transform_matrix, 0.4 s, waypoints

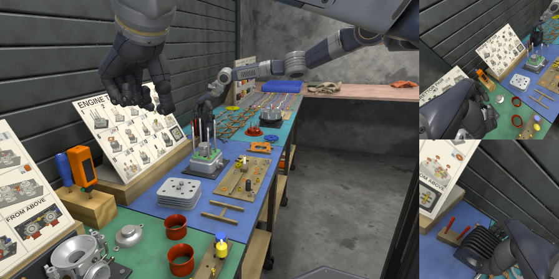R 736 -294 119, 2 0 -100, 100 -9 2, 58, tips 17 10 125, 21 83 126, 4 83 125, -13 83 121, -27 81 109. L 462 437 356, -6 -17 -98, -94 34 0, 8, tips 17 -31 106, 18 -63 107, 7 -44 74, -10 -40 66, -22 -39 59. Base. Camera 231 735 457, 39 -84 -37, -91 -41 -4
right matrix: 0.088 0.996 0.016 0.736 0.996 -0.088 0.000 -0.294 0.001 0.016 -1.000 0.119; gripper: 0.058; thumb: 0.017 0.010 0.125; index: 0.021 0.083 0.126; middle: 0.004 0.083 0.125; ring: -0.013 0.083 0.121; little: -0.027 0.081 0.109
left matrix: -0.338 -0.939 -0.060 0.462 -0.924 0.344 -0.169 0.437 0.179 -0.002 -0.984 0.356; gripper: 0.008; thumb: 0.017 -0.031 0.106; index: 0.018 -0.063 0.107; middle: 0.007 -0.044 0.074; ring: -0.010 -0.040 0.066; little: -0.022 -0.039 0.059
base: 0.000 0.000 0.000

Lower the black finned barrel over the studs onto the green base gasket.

right matrix: 0.088 0.996 0.019 0.706 0.996 -0.088 -0.002 -0.288 -0.001 0.019 -1.000 0.131; gripper: 0.044; thumb: 0.016 0.056 0.111; index: 0.021 0.056 0.121; middle: 0.005 0.069 0.122; ring: -0.012 0.078 0.121; little: -0.027 0.078 0.109
left matrix: -0.339 -0.939 -0.058 0.460 -0.924 0.344 -0.169 0.438 0.179 -0.003 -0.984 0.356; gripper: 0.007; middle: 0.007 -0.044 0.073; little: -0.021 -0.039 0.059
